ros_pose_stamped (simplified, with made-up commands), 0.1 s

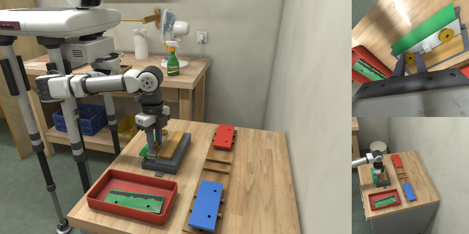R 624 -330 71, 0 0 -100, 32 95 1, 26. Base. Camera 923 -956 522, -30 84 -46, 94 33 -2
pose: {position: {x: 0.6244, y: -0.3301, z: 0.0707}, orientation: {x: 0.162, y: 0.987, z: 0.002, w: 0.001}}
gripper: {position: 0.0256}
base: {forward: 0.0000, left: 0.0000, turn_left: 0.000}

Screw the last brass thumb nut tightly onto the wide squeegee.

pose: {position: {x: 0.6235, y: -0.3299, z: 0.0666}, orientation: {x: 0.427, y: 0.904, z: 0.007, w: -0.002}}
gripper: {position: 0.0203}
